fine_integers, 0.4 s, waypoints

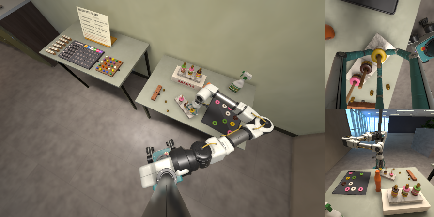R 387 -387 91, 0 0 -100, -42 91 0, 39, tips 0 -28 199, 21 12 199, -22 12 199. Base. Camera 128 -27 1039, 35 -10 -93, -29 -96 -1
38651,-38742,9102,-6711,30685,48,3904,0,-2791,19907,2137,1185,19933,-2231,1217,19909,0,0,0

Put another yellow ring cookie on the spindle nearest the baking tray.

38667,-38742,6517,-6668,30708,15,2426,0,-1961,19737,1326,446,19646,-1509,559,19703,-7,-10,-4
